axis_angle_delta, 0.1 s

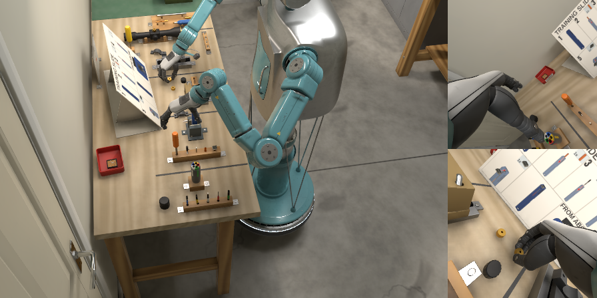R 466 -277 836, 0 0 -100, 95 31 0, 10, tips 16 36 123, 24 61 125, 6 61 124. L 456 258 1133, 0 0 -100, -100 0 0, 96, tips 15 12 123, 21 -106 124, 4 -106 125. Base. Camera 517 1360 2375, -12 -61 -78, -99 16 2

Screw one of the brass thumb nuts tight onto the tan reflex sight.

right position: 0.0 0.0 0.0; gripper: 0.0; thumb: 0.5 3.6 -2.0; index: -0.4 -2.0 -0.9; middle: -0.1 -1.9 -1.0
left position: 0.0 0.0 0.0
base: 0.0 0.0 0.0
